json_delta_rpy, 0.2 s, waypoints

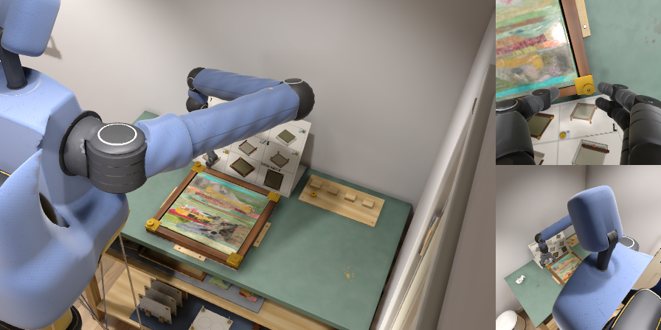R 695 -104 94, 1 -3 -100, 31 95 -2, 65, tips 0 -45 172, 15 42 174, -15 42 174. Base. Camera -650 -860 1571, 66 27 -70, 43 -90 5

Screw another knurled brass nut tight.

{"arm": {"position": {"x": 3.4, "y": 3.6, "z": -0.5}, "rotation": {"roll": 0.1, "pitch": 0.0, "yaw": 7.4}, "grip": 0.29, "thumb": {"thumb_x": 0.0, "thumb_y": 11.7, "thumb_z": -13.7}, "index": {"index_x": 0.0, "index_y": -11.0, "index_z": -14.1}, "middle": {"middle_x": 0.0, "middle_y": -10.9, "middle_z": -14.1}}, "base": {"forward": -0.2, "left": 0.0, "turn_left": 0.0}}
